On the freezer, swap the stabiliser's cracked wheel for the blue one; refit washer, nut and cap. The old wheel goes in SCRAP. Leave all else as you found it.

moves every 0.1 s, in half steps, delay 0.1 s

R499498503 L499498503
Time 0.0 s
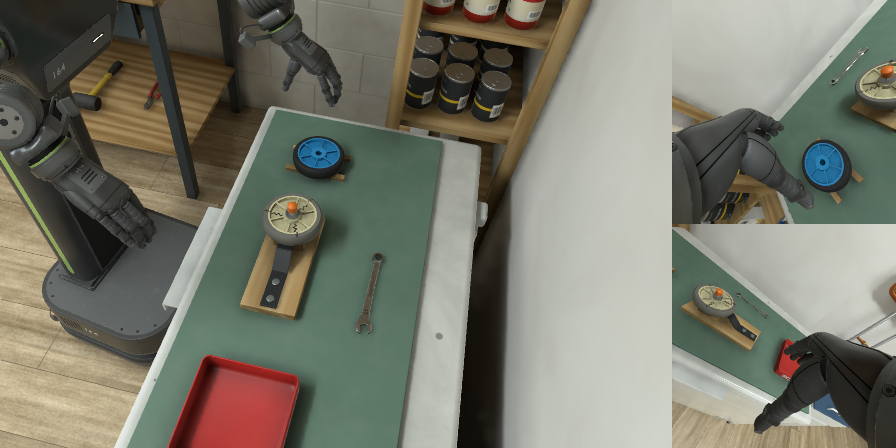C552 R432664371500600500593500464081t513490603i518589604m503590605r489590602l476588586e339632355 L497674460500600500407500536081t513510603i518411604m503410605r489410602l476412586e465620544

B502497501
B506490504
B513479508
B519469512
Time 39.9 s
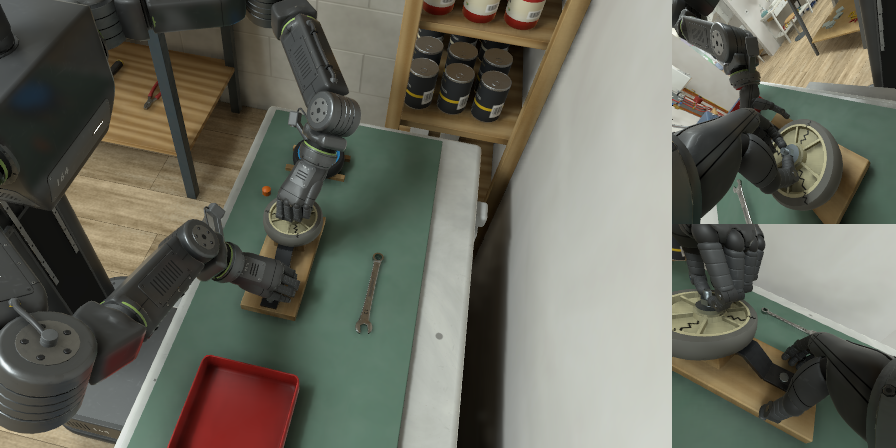C552 R484712379509593536598499479065t512500604i517578606m503578605r490579602l476580590e434640304 L493698405501600500554499584005t515474590i515451592m506463562r491466555l482468550e476640488

L502500504500412500500t501487494i502512492m500500497l501500498
L503500505500392500500t502487494i503513492r500500498l501499498e479426535
L500500504497390499500t501486494i501515491m500500497r500500498l501499498
L497500504497396499500r500500498l501500498e487428504
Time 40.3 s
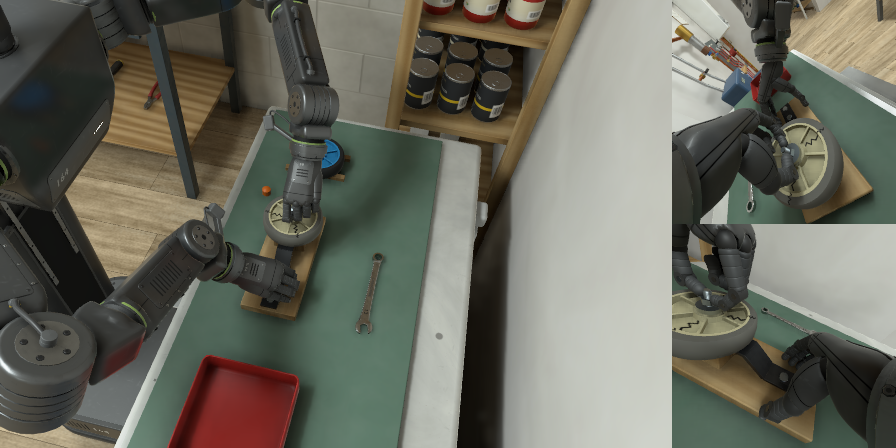C552 R484712379509593536598499479065t512500604i517578606m503578605r490579602l476580590e434640304 L493699406501600502507498600003t515472589i517451591m506463559r491466553l482467548e474633494

L495502504498396501500m500500497r500500498l500500498e494488510
Rr497496501 L497502504498388501500t502486493i503516490r500500498l500500498
L499500503497378499500
L499500503496370497500i503516490m500500498r500500498l500499498e520532464
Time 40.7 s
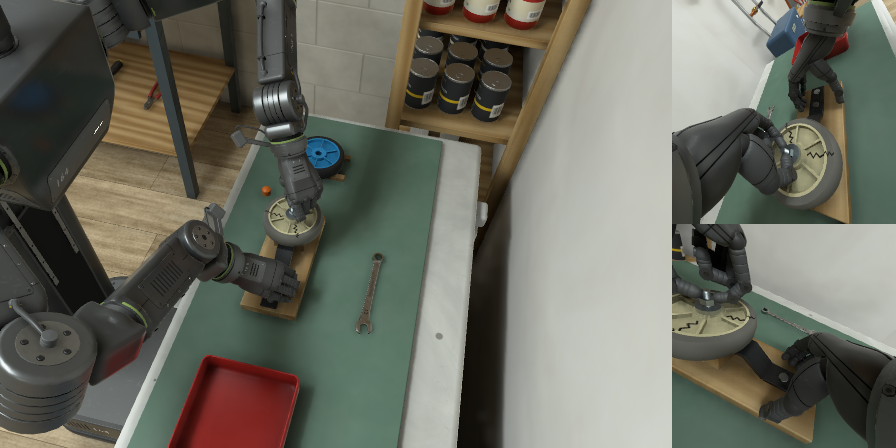C552 R484712379508593536598499479065t512500604i517578606m503578605r490578602l476580590e434640304 L493699406499600502447497585003t514472590i515451592m506463556r492466551l482467545e472627495

L498500501498368496500e529516431
L498500501498366496500e529474395
L496502500501368497500m500499498r500499498l500499499e521434363
L496502500501368497500e506410342
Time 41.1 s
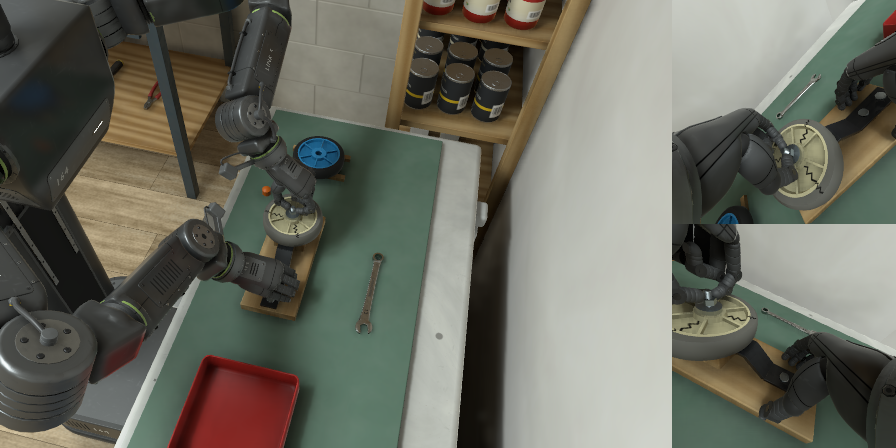C552 R484712380509593536598499479065t512500604i517578606m503578605r489579602l476580590e434640304 L493698407498600500403498524003t515472590i515451592m506463554r492466549l482466544e476629486

L496500500504368498500e487404335
L497500499504366498500e473416338
L497500499504366498500e463434349
L497500499504368498500r500499499e460454366
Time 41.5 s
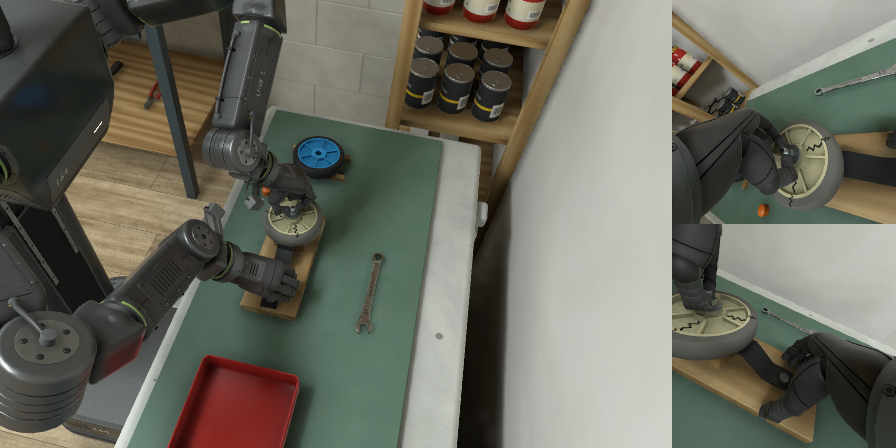C552 R484712380509593536598499479065t512500604i517578606m503578605r489579602l476580590e434640304 L492698407499600499414498450004t514473590i515451592m506462553r492465547l482465543e475614461

L496500497502394499500e467474403
L498500496502436499500
Rr497497502 L499500498
hold
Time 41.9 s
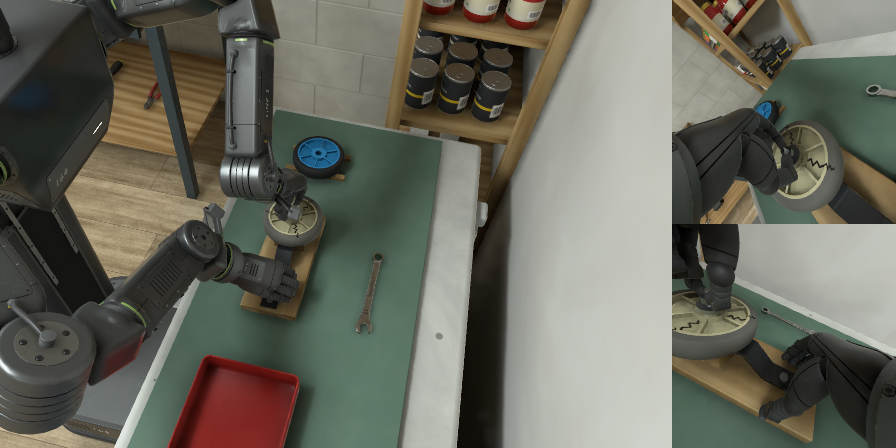C552 R484712379509593536598499479065t512500604i517578606m503578605r490579602l476580590e434640304 L492698407500600500452500412004t514473590i515451592m506462553r492464547l482465543e470608443

hold
Lt502487494
L500500500501504502500t501493497i501508495
L500502500501510502500t500501500i500501500
Rr497497501 L500502500501530502500i500499500
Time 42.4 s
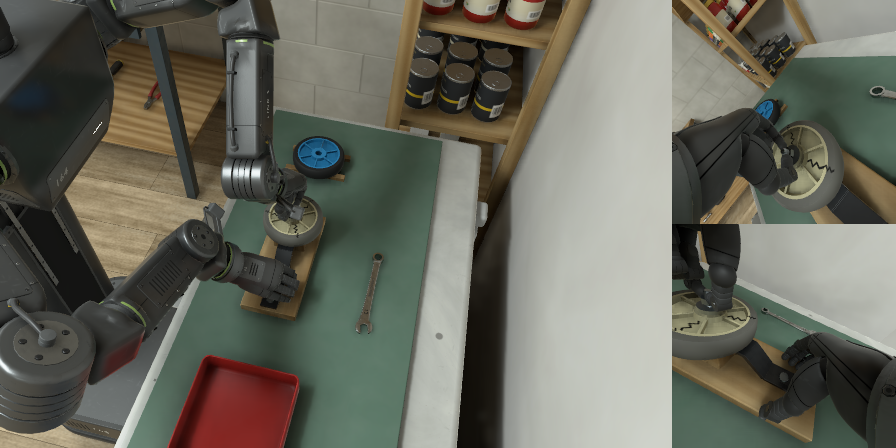C552 R484712379509593536598499479065t512500604i517578606m503578605r490579603l476580590e434640304 L492698407500600500454500411004t514473590i515451592m506462553r492464547l482465543e470608442

Rr497497500 L500502500501554502500t500502500i500498500
L503500501500584500500t500503500i500497500e493470528
L501500502500608500500t500504500i500496500e502478555
L499500503501624502500t500505501i499494500m500501504r500502502l500500501e521504599
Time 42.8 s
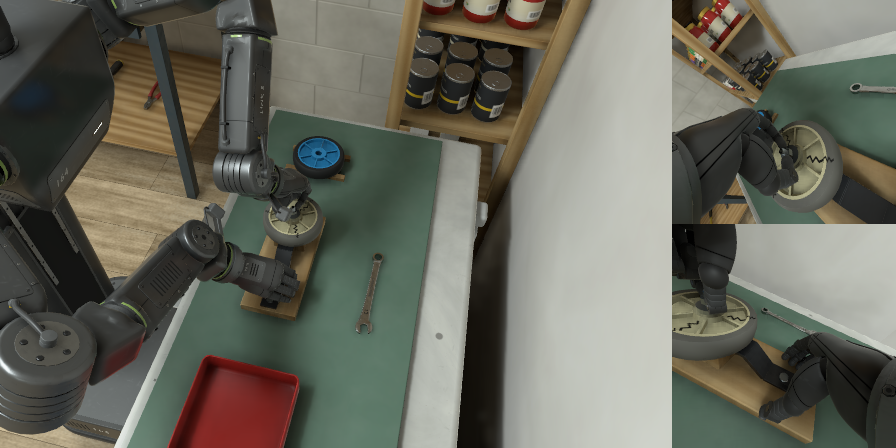C552 R484712379509593536598499479065t512500604i517578606m503578605r490578602l476580590e434640304 L492699406500600500432500426007t514475590i515449592m506462553r492464547l482465543e469605445

L501500502501630502500t500503501m500500505r500502505l500502504e531530629
L503498501498630501500t500500501i499498499m500500505r500501504l500501503e527544644
L502498499497630499500i500500499m500500505r500500503l501501505e521564659
L501498497497630499500r500500502e510578659
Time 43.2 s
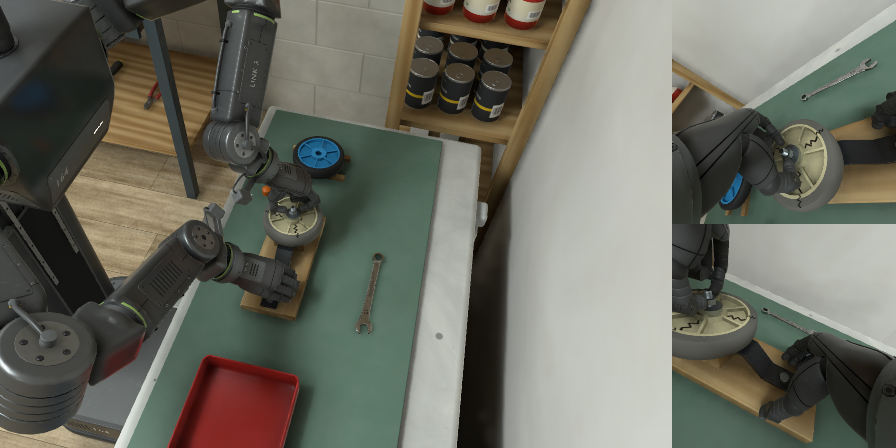C552 R484712379508593536598499479065t512500604i517578606m503578605r490579602l476580590e434640304 L493699407499600501400499491013t514479591i514444592m506462557r492466551l482466546e473607463

L502500499497630499500m499501503e498574643
L503500501499630498500r500500502e487560617
Rr497497502 L503500501498630501500m500501502l500500501e485534578
L502500499497618499500m500500501r500500502
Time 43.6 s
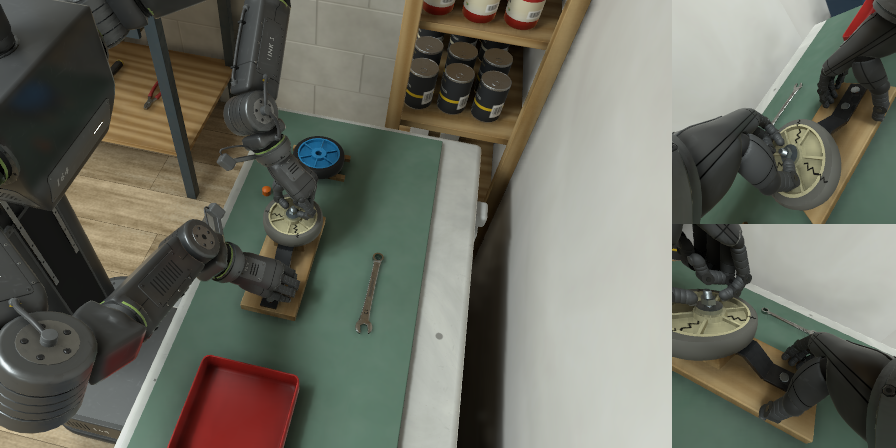C552 R484712380508593536598499479065t512500604i517578606m503578605r489579602l476580590e434640304 L492699406499600502422498563011t514478591i514444591m505463561r492466553l482467549e473618487

L505498497496600500500e494502516
L508496494495590498500e504546518
L506496495497596499500r500500501e510590522
L501498497498610501500
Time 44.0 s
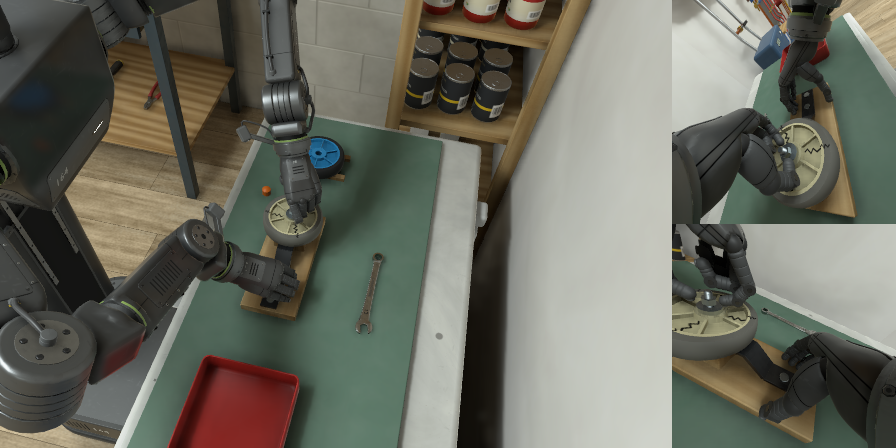C552 R484712379509593536598499479065t512500604i517578606m503578605r489579602l476580590e434640304 L493699406500600502475498597011t514477591i514444591m505464562r492466555l482467550e472621492

L496498497496622502500
Rr498497501 L496498495497626504500e526572448
L496498495496598502500
L496498495496558502500
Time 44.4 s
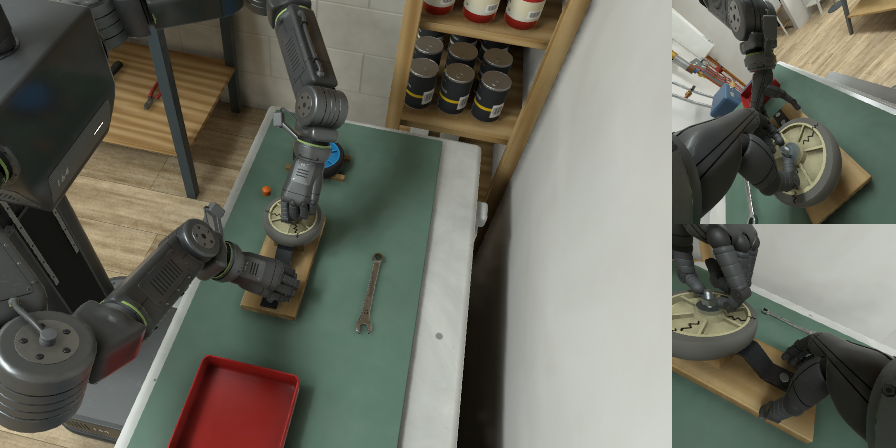C552 R484712380509593536598499479065t512500604i517578606m503578605r489579602l476580590e434640304 L493699406501600502540498592011t514477591i514444591m505464562r492466555l482467550e475637491

hold
hold
hold
Rr497497500
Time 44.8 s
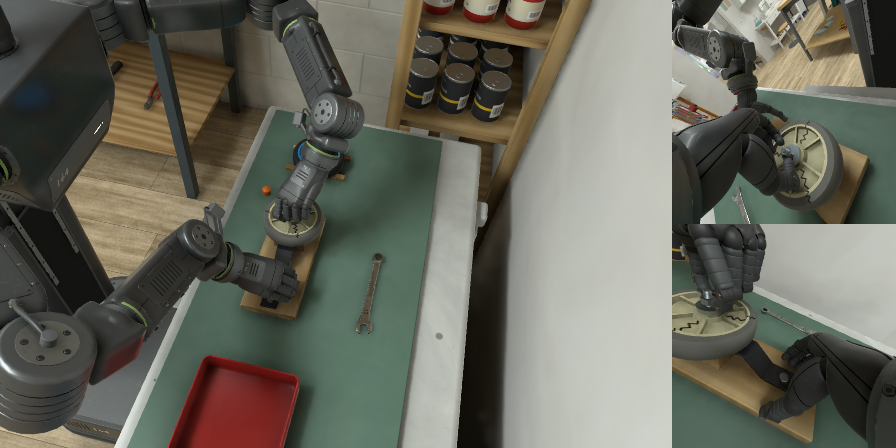C552 R484712379509593536598499479065t512500604i517578606m503578605r490578602l476580590e434640304 L493698405500600500562500579011t514477591i514444591m505464562r492466555l482467550e477640486

L500500500502496499500t501496500i501504500
L501502502502488499500t501495500i501505500
L501502502502482499500
L498500501500482500500i500505500
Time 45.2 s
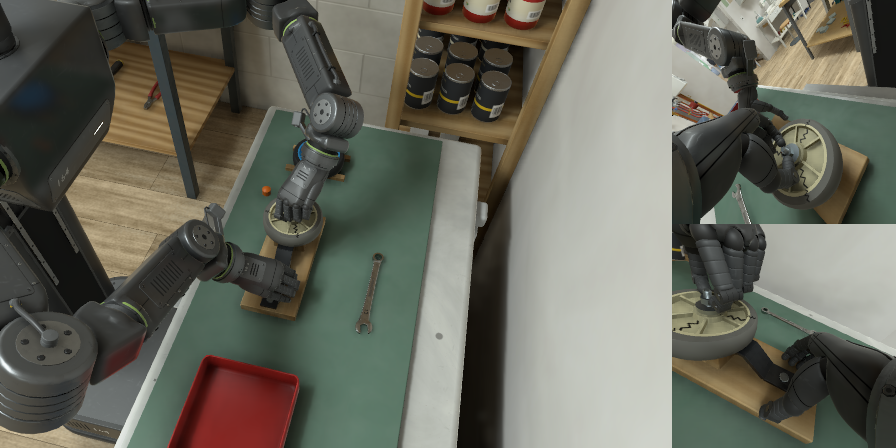C552 R484712379508593536598499479065t512500604i517578606m503578605r489578601l476580590e434640304 L493699405500600501559499581006t515474591i515448591m505463562r492466555l482467550e477640487

Rr497498502 L498500501500480500500i500505500
L500500500500468500500t500503499i500503500
L501500502500444500500t500497497i501504497m500500499r500500499e488476530
L502500504502412499500t501491495i502509494m500500497r500500498l500500498
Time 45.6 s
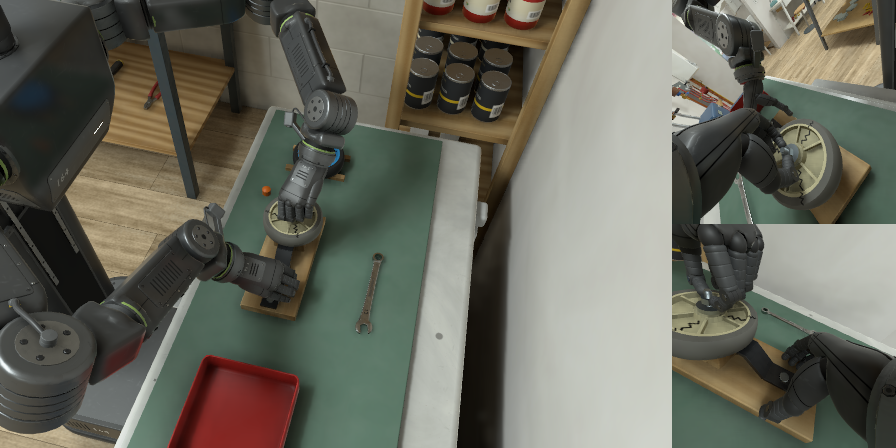C552 R484712379508593536598499479065t512500604i517578606m503578605r489579602l476580590e434640304 L493699405500600501546499589005t515474590i515451592m505464562r492466555l482467550e476639489

Rr498497501 L503500505499390498500t502485493i503513491r500500497e479420530
L500498504497388499500t502488494m500500497e482414513
L497498504496396500500t501486494i503515491m500500497r500500498l501500498e486444509
L497500504498398501500r500500498
